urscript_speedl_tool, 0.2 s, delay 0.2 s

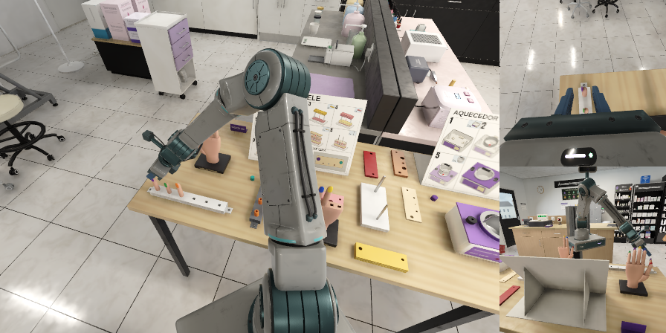R -328 625 555, -64 74 21, 28 -3 96, 36. Base. Head -25 47. Camera 762, 0 73 68, 100 0 0

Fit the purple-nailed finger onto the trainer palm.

speedl(in_tool([-0.010, 0.002, 0.048, 0.00, 0.00, 0.00]), a=5)
rq_move(172)
set_base([0.000, 0.000, 0.00])
set_head([0.00, 0.00])
